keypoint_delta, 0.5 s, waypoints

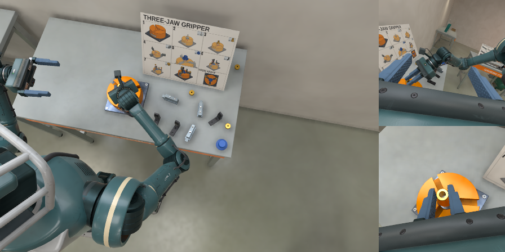R -314 945 440, -40 69 60, 83 0 56, 23. L -475 717 363, 100 7 -5, -5 -11 -99, 110. Base. Camera 1079, -1 97 26, 100 1 0

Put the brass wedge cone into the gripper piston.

R500528499519500513481500487 L500500500 B500500500
